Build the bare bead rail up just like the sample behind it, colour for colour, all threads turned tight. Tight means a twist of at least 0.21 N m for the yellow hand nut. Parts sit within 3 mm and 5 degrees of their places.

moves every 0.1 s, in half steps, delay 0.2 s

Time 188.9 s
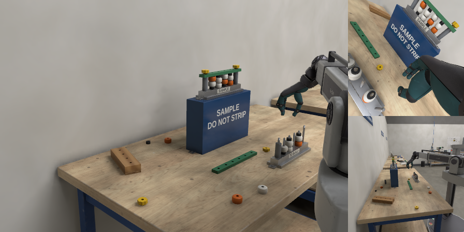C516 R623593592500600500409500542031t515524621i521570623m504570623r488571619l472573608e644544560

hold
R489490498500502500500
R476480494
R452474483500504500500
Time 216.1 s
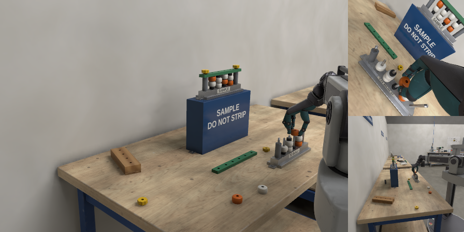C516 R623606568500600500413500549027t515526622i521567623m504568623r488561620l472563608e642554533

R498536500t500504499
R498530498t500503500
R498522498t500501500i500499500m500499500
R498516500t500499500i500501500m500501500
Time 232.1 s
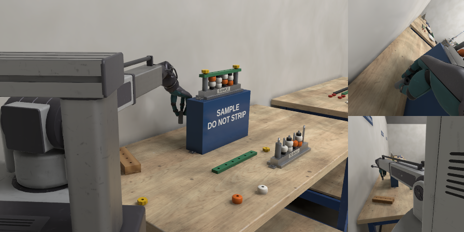C516 R509597616500600500574500567015t515532622i521561623m504563623r487558620l472559608e484549573

R473426434498490502500t501512496i499494498
R469428435498488500500m500494498l500499500
R473438426498486500500t501510497i499495499
R486452417498486500500t501511497i500494499
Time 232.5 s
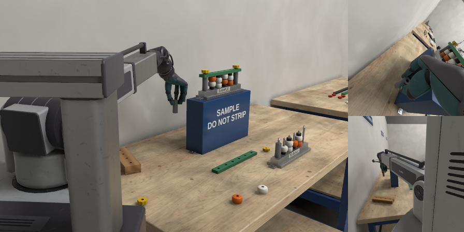C516 R504583603500600500568500573014t515533622i521561623m504563623r487556620l473559608e480536557

R502474416498488500500t500512497i500493499m501493498
R514494424500488502500
R514510448500492502500t500510497i500495499m501495498
R509516474498496500500t500505499i500499500m500497499
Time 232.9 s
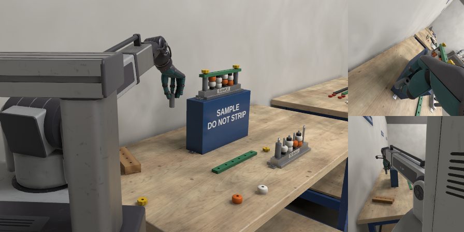C516 R500572586501600500560499580014t516533622i521561622m504563623r487556620l472558608e477527538

R505512493t500504499
R502506500
Rt500504499i499500500
Rt500503499m500497499
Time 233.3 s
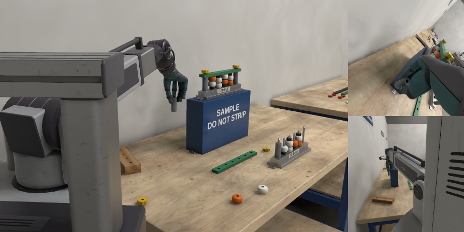C516 R502574578500600500557500582015t515532623i521561623m504563623r487556620l472558608e480529530

R500500502t500502499
Rm500498499
hold
Rt500503499
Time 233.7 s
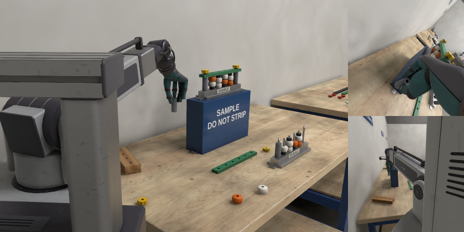C516 R502575578500600500557500582016t515531623i521562623m504563623r487556620l472558608e480529530

R501500504t500505498m500497499
Rt500506498i500498500
hold
hold
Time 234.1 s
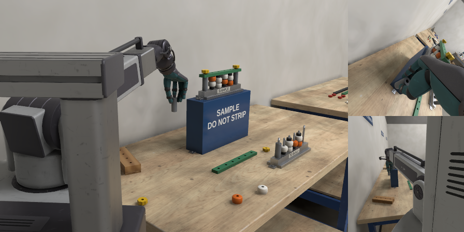C516 R502575578500600500557500582016t515532622i520562623m503563623r487556620l472558608e480529531

Rt499505499m501496499 B499499500
B494495502
B487490506
B481485509
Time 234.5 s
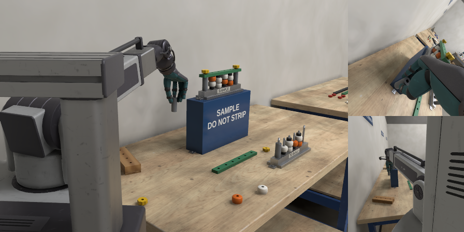C516 R503575578500600500557500582016t515532622i521562623m503563623r487556620l472558608e480529531

B475480510
B469476513
Rt500504499m500497499 B464471515
Ri500499500 B460468517
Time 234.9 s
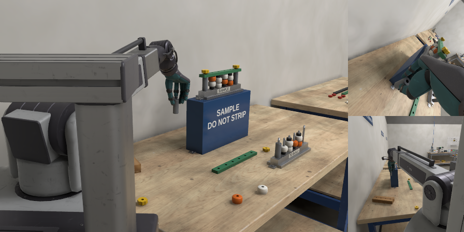C516 R505575570500600500555500584016t515532622i521561623m504563623r487556620l472558608e483529523

B457465519
B454463520
Rt499503499 B452461521
B452460521
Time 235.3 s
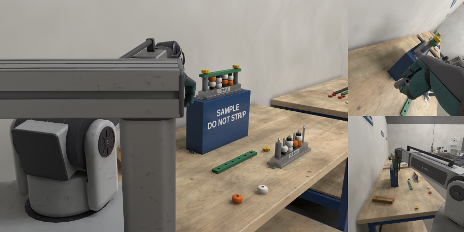C516 R509575555500600500550500587016t515531622i521562623m504563623r487556620l472558608e490529508

B451460521
Rt500503499 B452461521
B453462521
B456464519
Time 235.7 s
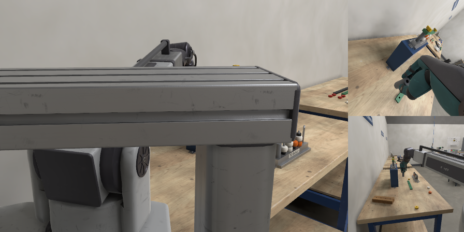C516 R516575537500600500544500590016t514531622i521561623m504563623r487556620l472558608e500529489

Rt500504499 B458467517
Rt500505499 B462470516
B468474514
R498502502 B474479512
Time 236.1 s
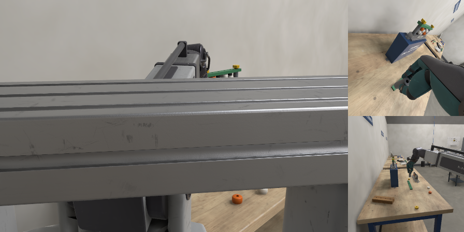C516 R524575521500600500539500592016t515531622i521561623m504563623r487556620l472558608e510529472

Rt500504499 B479483509
B485488506
B492494503
Rt500503499i501500500 B498497502
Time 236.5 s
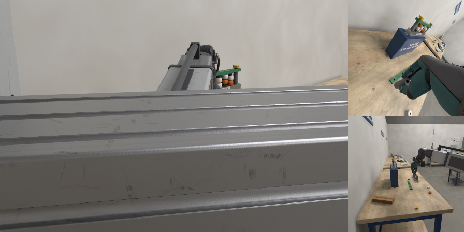C516 R528575513500600500536500593016t515531622i521561623m504563623r487556620l472558608e516529462

B500496502
B500491503
Ri499500500 B499484505
B499478507
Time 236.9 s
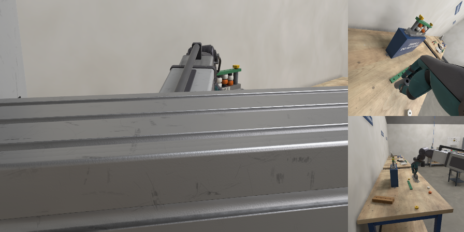C516 R528575512500600500536500593016t515531622i521562623m504563623r487556620l472558608e518529461

B499473508
Rt500504499i500499500 B499469510
Rt500505499 B498464512
B498459513
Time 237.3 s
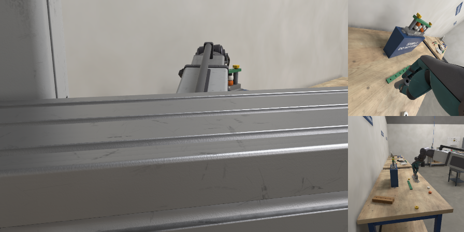C516 R535575514500600500533500594016t515531622i521562623m504563623r487556620l472558608e525529462

B498454515
Rt500504499 B498450516
B498446518
Rt500503499 B498443519
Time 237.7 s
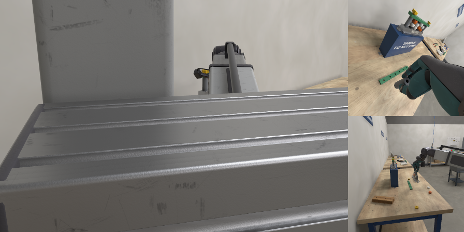C516 R546575518500600500529500596016t515532622i521562623m504563624r487556620l472558608e537529465

B498440520
B498437520
Rt500503499 B498435521
B498433522
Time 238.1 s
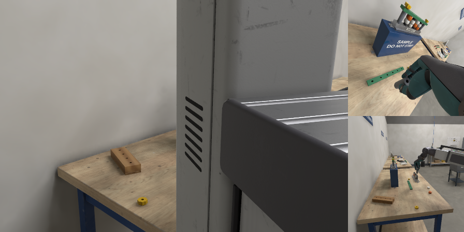C516 R559575523500600500524500597016t515531622i521562623m504563624r487556620l472558608e554529471

B497432522
B497430523
Rt500504499 B498430523
B498430523
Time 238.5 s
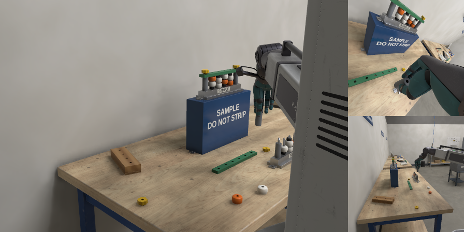C516 R577575532500600500517500599016t515531622i521562623m504563624r487556620l472558608e574529478

B498431522
B498431522
B497433522
B497434522
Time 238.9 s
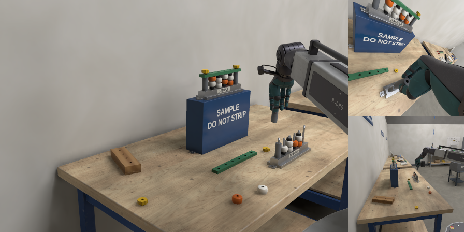C516 R594575542500600500510500599016t515531622i521562623m504563624r487556620l472558608e595529488

B498437521
B498440520
B498442519
B498445517
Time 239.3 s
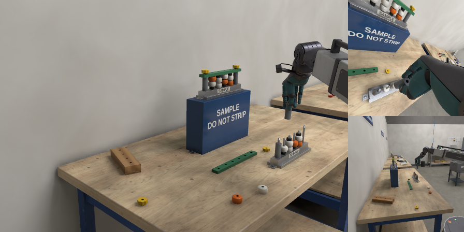C516 R609575551500600500503500600016t515531622i521562623m504563624r487556620l472558608e613529498

B498449516
B498454515
B498458514
B499463512
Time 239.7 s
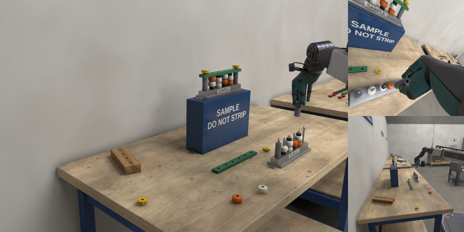C516 R619575560500600500499500600016t515531622i521562623m504563624r487556620l472558608e628529508

B499468511
B499472509
B499477507
B499483506
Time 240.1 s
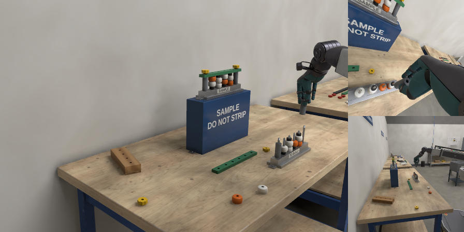C516 R628575567500600500494500600016t515531622i521562623m504563624r487556620l472558608e638529515

B499489504
B500495502
hold
hold
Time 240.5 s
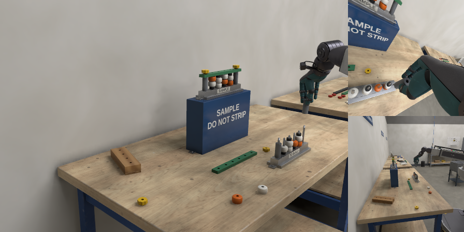C516 R631575569500600500493500600016t515531622i521562623m504563624r487556620l472558608e643529518

hold
hold
R501490504500498500500
R501482506500494500500
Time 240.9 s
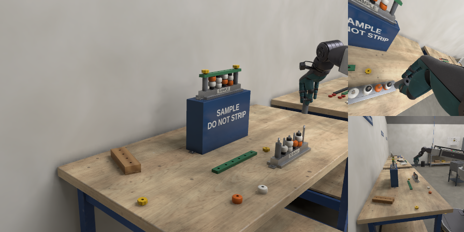C516 R630575569500600500493500600016t515531622i521562623m504563624r487556620l472558608e643529518

R508494519500486500500
R517512533500478500500
R521528545500470500500
R524538548500468500500
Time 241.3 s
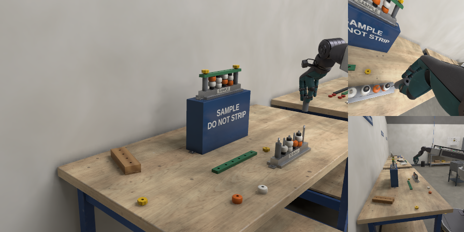C516 R632573572500600500485500599016t515531622i521562623m504563624r487556620l472558608e645528520

R523542544500470500500
R518540537500474500500
R511534522500482500500
R504526509500492500500
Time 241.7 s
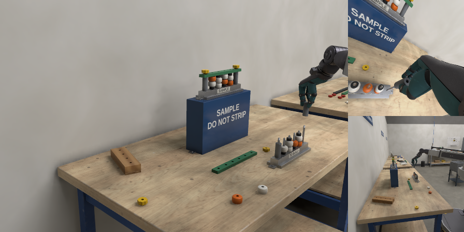C516 R636580581500600500465500594016t515531622i521562623m504563624r487556620l472558608e653534532

R500514502
hold
hold
hold
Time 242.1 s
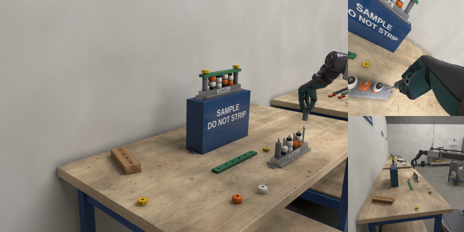C516 R638586584500600500457500590016t515531622i521562623m504563624r487556620l472558608e656538536

R498512500500500498500
R496524499501500494500
R498524498
R498520500
R501518506
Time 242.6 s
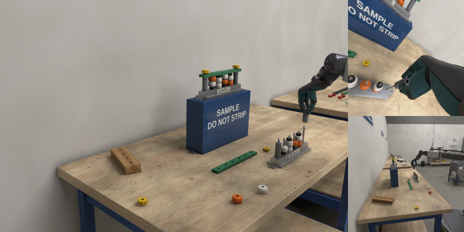C516 R637589583502600500457501590016t515531622i521562623m504563624r487556620l472558608e655540535

R502516508
R499512504
R498508500
hold
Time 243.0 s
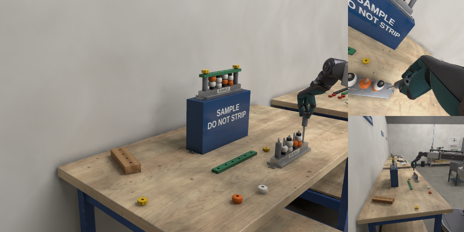C516 R638593584503600500457501590016t515531622i521562623m504563624r487556620l472558608e655544536

hold
hold
R500510500
R500522500
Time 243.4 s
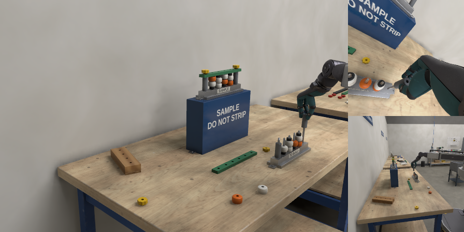C516 R638594584503600500457501590016t515531622i521562623m504563624r487556620l472558608e655544536

R498534500
R498542500
R498548500
R500546502
